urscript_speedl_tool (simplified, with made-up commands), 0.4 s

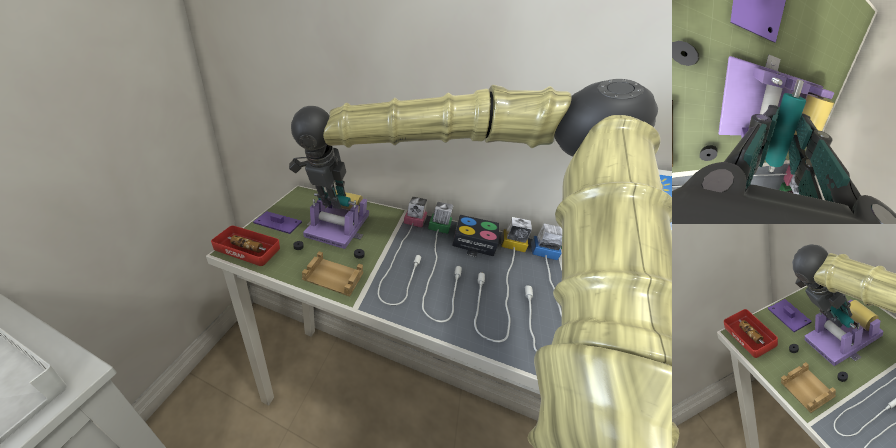R -7 382 697, 18 91 38, 39 -43 82, 25. Base. Head -25 34. Camera 496, 0 56 83, 100 0 0

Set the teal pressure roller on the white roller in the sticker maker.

speedl(in_tool([0.000, -0.017, 0.047, 0.00, 0.01, -0.02]), a=5)
rq_move(255)
set_base([0.000, 0.000, 0.000])
set_head([0.00, 0.00])
